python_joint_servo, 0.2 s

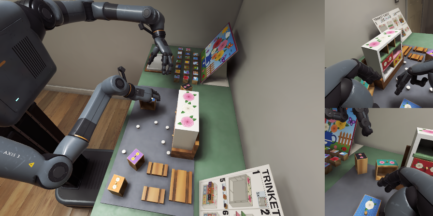R joints 28 7 -69 97 -8 -69 98, 451 204 127, 2 49 -87, 100 -6 -2, 96, tips 17 -11 122, 29 105 124, 6 105 125, -13 40 67. L joints 12 75 -11 106 111 -67 -16, 502 303 239, -28 -32 -90, -76 65 0, 96, tips 17 11 123, 29 -101 125, 6 -106 124, -13 -40 66. Torso joints 748. Base. Camera 547 -357 719, -1 64 -77, 100 4 2
right.servo_j([0.483, 0.123, -1.213, 1.688, -0.133, -1.196, 1.714])
right.gripper.move(0.096)
right.move_thumb(0.017, -0.011, 0.122)
right.move_index(0.029, 0.105, 0.124)
right.move_middle(0.006, 0.105, 0.125)
right.move_ring(-0.013, 0.040, 0.067)
left.servo_j([0.216, 1.306, -0.190, 1.845, 1.932, -1.165, -0.284])
left.gripper.move(0.096)
left.move_thumb(0.017, 0.011, 0.123)
left.move_index(0.029, -0.101, 0.125)
left.move_middle(0.006, -0.106, 0.124)
left.move_ring(-0.013, -0.040, 0.066)
torso.move(0.748)
base.move(0.000, 0.000, 0.000)

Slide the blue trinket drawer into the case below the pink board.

right.servo_j([0.491, 0.093, -1.222, 1.666, -0.161, -1.200, 1.735])
right.move_thumb(0.017, -0.011, 0.123)
right.move_middle(0.006, 0.106, 0.125)
left.servo_j([0.219, 1.308, -0.193, 1.849, 1.927, -1.163, -0.281])
left.move_thumb(0.016, 0.011, 0.123)
left.move_index(0.029, -0.105, 0.124)
left.move_middle(0.006, -0.105, 0.125)
